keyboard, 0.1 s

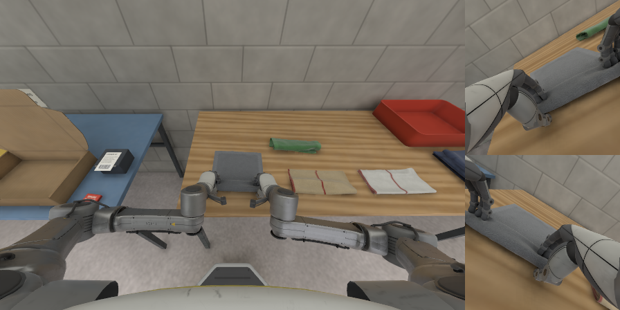R 110 624 344, -14 97 19, -1 -19 98, 33, tips 15 26 134, 25 75 136, 6 76 135, -12 76 131. L -73 624 354, 14 97 18, -1 19 -98, 33, tips 15 -26 134, 25 -75 135, 7 -76 135, -11 -75 132. Base. Head 0 49. Camera 645, 0 75 66, 100 0 0

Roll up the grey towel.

R> w1 i1 x8 index 0 -3 0 middle 0 -1 0 ring 0 -2 0 L> w1 x8 index 0 2 0 ring 0 1 0
